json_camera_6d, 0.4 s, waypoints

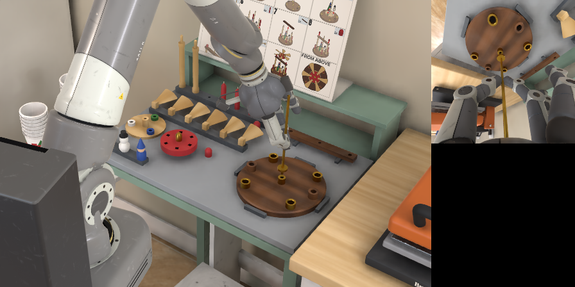R 152 -15 1595, 40 71 59, 6 -66 75, 1, tips 0 -14 176, 30 94 176, 0 9 178, -30 94 176. Camera 1095, 2 -81 -59
{"arm": {"position": [0.152, -0.015, 1.595], "rotation": [-0.916, 0.265, 0.301, 0.057, -0.658, 0.751], "gripper": 0.001, "thumb": [0.000, -0.014, 0.176], "index": [0.030, 0.094, 0.176], "middle": [0.000, 0.009, 0.178], "ring": [-0.030, 0.094, 0.176]}}

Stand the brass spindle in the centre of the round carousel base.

{"arm": {"position": [0.152, -0.012, 1.596], "rotation": [-0.916, 0.265, 0.301, 0.057, -0.658, 0.751], "gripper": 0.000, "thumb": [0.000, -0.006, 0.172], "index": [0.030, 0.094, 0.176], "middle": [0.000, -0.004, 0.172], "ring": [-0.030, 0.094, 0.176]}}
